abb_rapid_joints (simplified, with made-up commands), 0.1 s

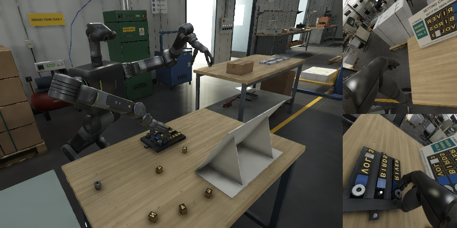R joints 118 37 -132 109 74 -26 39, 489 -103 43, -1 -1 -100, 72 69 -1, 31, tips 15 24 124, 24 70 125, 6 70 125, -10 40 66, -22 40 59. L joints 105 52 -56 86 73 -100 27, 540 339 355, 0 0 -100, -100 1 0, 96, tips 15 12 123, 21 -106 124, 4 -106 125, -13 -107 122, -28 -104 102. Torso joints 244. Base. Camera 980 -852 612, -44 79 -42, 88 47 -4
T_ROB_R: MoveAbsJ [117.8,36.9,-132.2,109.5,74.0,-25.8,39.1], v10, fine, tool0;
T_ROB_R: g_MoveTo 30.9;
T_ROB_R: Set_thumb [15.1,23.9,124.4];
T_ROB_R: Set_index [23.7,69.6,125.0];
T_ROB_R: Set_middle [6.4,70.0,125.3];
T_ROB_R: Set_ring [-9.7,40.3,65.6];
T_ROB_R: Set_little [-21.8,39.6,59.0];
T_ROB_L: MoveAbsJ [104.6,52.3,-55.9,85.8,72.7,-100.0,26.6], v10, fine, tool0;
T_ROB_L: g_MoveTo 96.0;
T_ROB_L: Set_thumb [15.1,12.0,123.1];
T_ROB_L: Set_index [21.1,-105.7,124.2];
T_ROB_L: Set_middle [4.0,-106.2,125.3];
T_ROB_L: Set_ring [-12.5,-106.9,121.5];
T_ROB_L: Set_little [-28.1,-104.4,102.2];
Set_torso [244.4];
Set_base [0.0,0.0,0.0];

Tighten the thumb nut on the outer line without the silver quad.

T_ROB_R: MoveAbsJ [115.5,38.2,-129.4,105.2,95.4,-24.9,7.5], v200, fine, tool0;
T_ROB_R: g_MoveTo 31.3;
T_ROB_R: Set_thumb [15.0,23.5,123.6];
T_ROB_R: Set_index [23.7,69.6,124.9];
T_ROB_R: Set_middle [6.5,70.0,125.2];
T_ROB_R: Set_ring [-9.7,40.3,65.8];
T_ROB_R: Set_little [-20.8,38.6,60.0];
T_ROB_L: MoveAbsJ [104.7,52.2,-55.9,85.8,72.7,-100.1,26.6], v20, fine, tool0;
